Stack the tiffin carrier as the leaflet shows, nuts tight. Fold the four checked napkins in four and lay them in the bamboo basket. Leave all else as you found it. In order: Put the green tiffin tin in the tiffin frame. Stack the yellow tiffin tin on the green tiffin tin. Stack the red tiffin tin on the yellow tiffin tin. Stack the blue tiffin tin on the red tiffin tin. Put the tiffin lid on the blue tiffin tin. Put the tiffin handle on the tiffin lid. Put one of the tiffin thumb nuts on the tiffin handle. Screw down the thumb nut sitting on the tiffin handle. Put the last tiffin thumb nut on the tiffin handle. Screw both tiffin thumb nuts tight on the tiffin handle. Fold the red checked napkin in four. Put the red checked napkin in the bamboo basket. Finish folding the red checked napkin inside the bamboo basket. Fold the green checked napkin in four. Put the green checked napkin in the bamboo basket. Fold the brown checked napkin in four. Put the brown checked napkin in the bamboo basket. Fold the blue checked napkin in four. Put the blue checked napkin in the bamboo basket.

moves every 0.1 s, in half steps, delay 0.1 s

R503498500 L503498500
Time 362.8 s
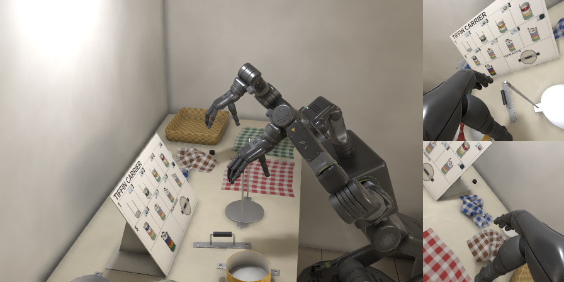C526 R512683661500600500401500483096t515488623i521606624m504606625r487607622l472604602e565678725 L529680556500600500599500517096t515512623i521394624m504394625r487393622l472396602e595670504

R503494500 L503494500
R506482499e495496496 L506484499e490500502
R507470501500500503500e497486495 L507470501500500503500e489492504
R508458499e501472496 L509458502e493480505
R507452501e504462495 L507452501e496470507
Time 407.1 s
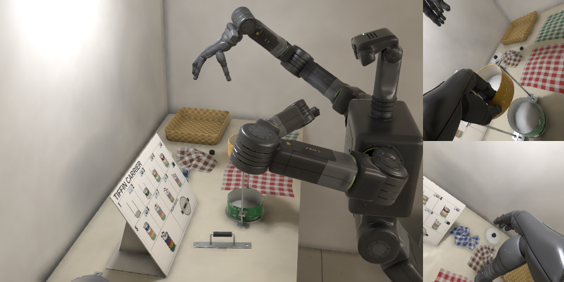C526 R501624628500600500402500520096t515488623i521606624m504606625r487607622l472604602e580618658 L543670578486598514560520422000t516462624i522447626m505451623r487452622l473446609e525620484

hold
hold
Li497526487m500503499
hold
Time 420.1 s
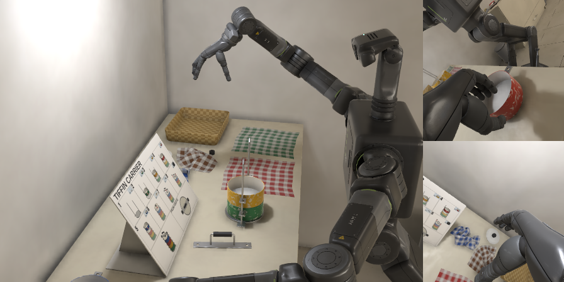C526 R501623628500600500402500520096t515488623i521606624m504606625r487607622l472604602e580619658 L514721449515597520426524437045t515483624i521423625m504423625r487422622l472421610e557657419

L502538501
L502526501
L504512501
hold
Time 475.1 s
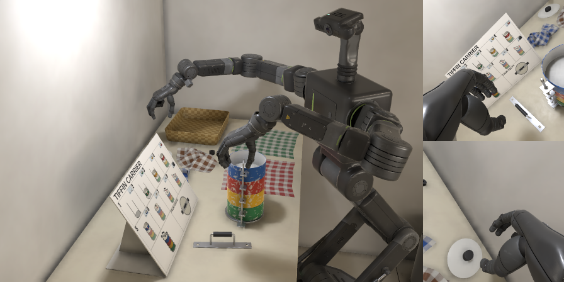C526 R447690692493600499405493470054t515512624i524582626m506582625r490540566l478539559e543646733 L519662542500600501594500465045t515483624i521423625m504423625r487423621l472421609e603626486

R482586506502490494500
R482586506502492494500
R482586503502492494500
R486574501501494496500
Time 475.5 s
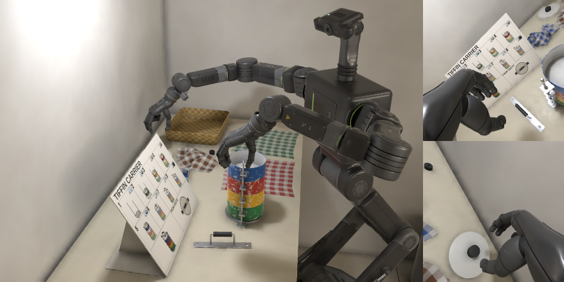C526 R443707694498600500407498463055t515512624i524582626m506582625r490540566l478539559e538651728 L519662542500600501594500465045t515483624i521423625m504423625r487423621l472421609e603626486

R488554498501494498500
R496526499
R500508497
hold
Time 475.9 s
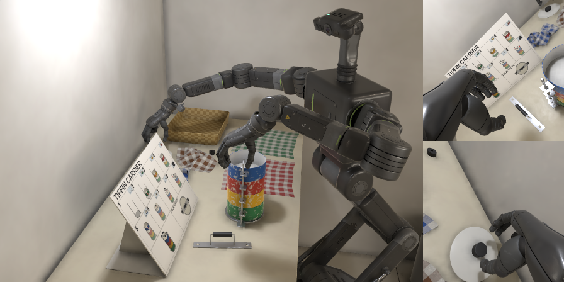C526 R441718694500600500408500460055t515512624i524582626m506582625r490540566l478539559e536654726 L519662542500600501594500465045t515483624i521423625m504423625r487423621l472421609e603626486

R503496500
hold
R503500500
R503508500
R502518501
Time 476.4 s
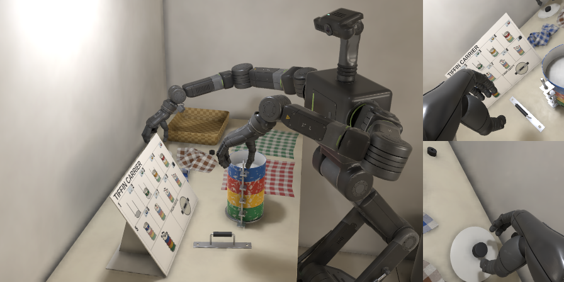C526 R441718694500600500408500460055t515512624i524582626m506582625r490540566l478539559e536655726 L519662542500600501594500465045t515483624i521423625m504423625r487423621l472421609e603626486

R500530500
R500538500
R501540498e495510491
R502536501
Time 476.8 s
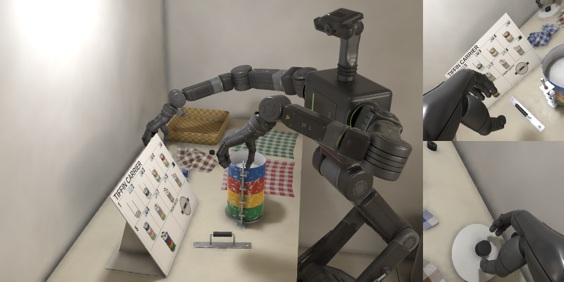C526 R441724694500600500408500460055t515512624i524582626m506582625r490540566l478539559e535657724 L519662542500600501594500465045t515483624i521423625m504423625r487423621l472421609e603626486

R502528501
R503520500
hold
hold
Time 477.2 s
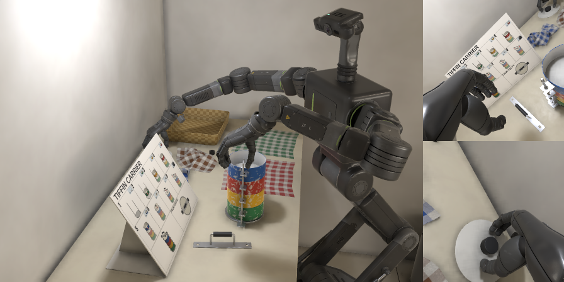C526 R441730694500600500408500460055t515512624i524582626m506582625r490540566l478539559e534659723 L519662542500600501594500465045t515483624i521423625m504423625r487423621l472421609e603626486

hold
Rt500505500i500496500m500496500
Rt500506500i500495500m500495500
Ri500495500m500495500
Rt500504500i500495500m500495500
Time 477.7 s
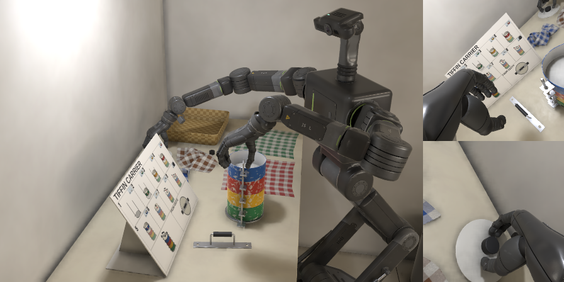C526 R441730694500600500408500460045t515517624i524577626m506578625r490540566l478539559e534659723 L519662542500600501594500465045t515483624i521423625m504423625r487423621l472421609e603626486

Rt500504500i500495500m500495500
Ri500494500m500495500
Rt500504500i500494500m500495500
Rt500504500i500494500m500495500
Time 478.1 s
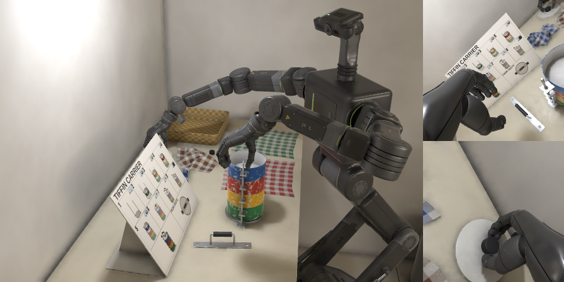C526 R441730694500600500408500460035t515521624i524571626m506572625r490540566l478539559e534659723 L519662542500600501594500465045t515483624i521423625m504423625r487423621l472421609e603626486

Rt500504500i500494500m500495500
Rt500504500i500494500m500495500
Rt500499500i500499500m500495500
Rt500504499i500497499m500498499
Rt501516496i499493497m500495497r500500498l501500499
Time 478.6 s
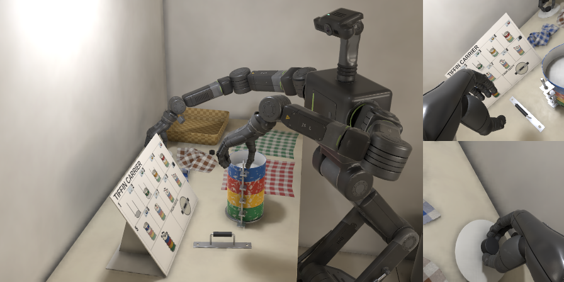C526 R441730694500600500408500460029t515522625i524566626m506567626r490540566l478539559e534659723 L519662542500600501594500465045t515483624i521423625m504423625r487423621l472421609e603626486

Rt502527492i498488496m500491496r500500497l501500497
Ri498488496m500490496
Ri498487496m500489496r500500497
Rt503525492r500500497l501500498
Ri498486496m500488496l501501498
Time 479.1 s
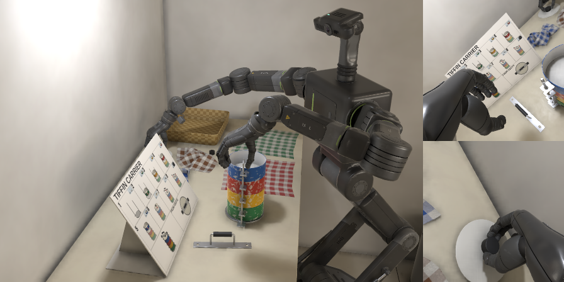C526 R441730694500600500408500460026t515525624i524565625m506567625r490540562l479539556e534659723 L519662542500600501594500465045t515483624i521423625m504423625r487423621l472421609e603626486

Rt503526492r500500497l500501498
Rt503527491m499488495l500500498
R504486498r500501497l500500498
R506474499t503528491m499488495l500501498
R508456499
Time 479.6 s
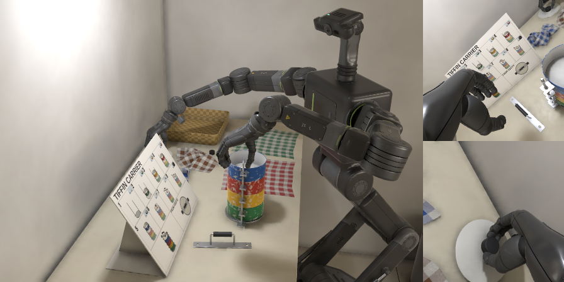C526 R441729694500600500408500460025t515525624i524565625m506566625r490540559l479540553e535658724 L519662542500600501594500465045t515483624i521423625m504423625r487423621l472421609e603626486

R510444498i498485495r500501498l500501499
R510436498
R510436498
R508446496r499502499l500501499
